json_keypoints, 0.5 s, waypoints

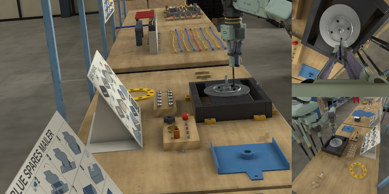R 515 -5 185, 3 2 -100, -84 -53 -4, 4. Base. Camera 797 1758 614, 4 -96 -29, -100 -1 -9
{"arm": {"points": [511.1, -6.9, 304.7, 524.7, 1.8, 185.2, 504.8, -10.8, 184.3]}, "base": [0.0, 0.0, 0.000]}

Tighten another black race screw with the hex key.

{"arm": {"points": [514.5, -9.9, 304.7, 512.0, 4.3, 185.1, 515.2, -15.5, 184.4]}}
